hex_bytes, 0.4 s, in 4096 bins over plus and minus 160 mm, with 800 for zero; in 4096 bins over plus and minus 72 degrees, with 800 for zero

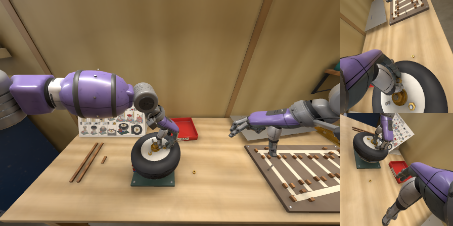R 266 289 252, 0 100 0, -71 0 71, 96, tips 15 -12 123, 23 106 124, 6 106 125, -10 40 66. L -20 362 302, -24 97 -11, -87 -26 -41, 17, tips 15 -31 124, 24 -63 125, 6 -63 125, -10 -40 65. Base. Head 0 34. Camera 1359, 0 57 83, 100 0 0

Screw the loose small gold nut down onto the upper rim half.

8008008008008008000008008008008008008008008008008008008008017F582F7FF954315D1A800800800800800800800800800800800800800800800800800
